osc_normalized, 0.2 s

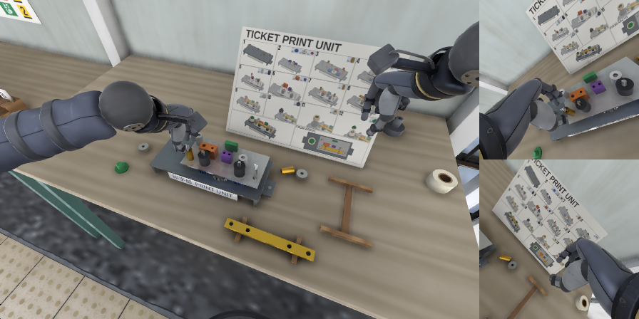R 494 -269 1060, 0 4 -100, 100 -7 0, 17, tips 16 25 124, 15 69 125, 7 44 74, -10 40 66, -21 39 60. L 527 120 969, 5 1 -100, -97 24 -4, 23, tips 14 -28 124, 24 -65 125, 6 -66 126, -10 -41 65, -22 -40 58. Base. Head 0 50. Camera 138 -11 1375, 64 1 -77, 0 -100 -1

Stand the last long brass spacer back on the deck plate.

[0.042, 0.175, -0.130, 0.183, -0.015, 0.072, 0.62, -0.006, -0.026, 0.006, -0.011, 0.032, 0.005, -0.006, 0.000, 0.006, 0.000, 0.000, 0.012, 0.000, 0.000, 0.000, -0.005, 0.000, 0.223, 0.000, 0.000, 0.000, 0.52, 0.000, 0.000, 0.000, 0.000, 0.000, 0.000, 0.000, 0.000, 0.000, 0.000, 0.007, 0.002, 0.000, 0.000, 0.000, 0.000, 0.000, 0.000, 0.000, 0.000]
